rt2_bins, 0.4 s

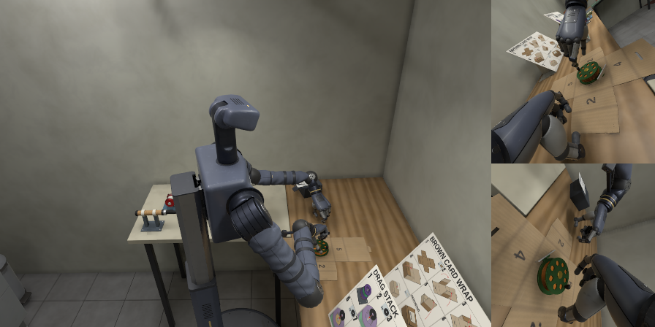R 443 21 64, 40 -23 -88, 55 83 3, 44, tips 15 3 124, 15 82 115, 6 43 74, -10 41 66, -22 39 60. L 519 203 33, 1 -14 -99, -12 98 -14, 25, tips 16 -19 106, 17 -75 108, 6 -43 75, -10 -40 66, -21 -39 59. Base. Camera -97 -982 1192, 18 83 -52, 97 -25 -6

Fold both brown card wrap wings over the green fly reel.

0 121 92 125 153 148 118 190 129 139 118 129 123 126 128 128 128 128 128 128 128 128 128 128 128 120 128 128 139 189 128 128 128 128 128 128 128 128 128 128 128 128 128 128 128 128 128 128
